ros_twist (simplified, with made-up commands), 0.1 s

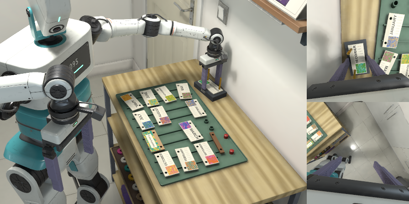R 372 -347 405, 0 0 -100, 0 -100 0, 128. L 444 650 43, 0 0 -100, -56 -83 0, 68. Base. Camera 837 -898 1149, -32 72 -61, 91 41 0

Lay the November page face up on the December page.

right_twist: {linear: {x: 0.000, y: 0.000, z: 0.000}, angular: {x: 0.00, y: 0.00, z: 0.00}}
right_gripper: {position: 0.128}
left_twist: {linear: {x: 0.000, y: 0.001, z: 0.029}, angular: {x: 0.00, y: 0.00, z: 0.00}}
left_gripper: {position: 0.068}
cmd_vel: {linear: {x: 0.000, y: 0.000}, angular: {z: 0.00}}
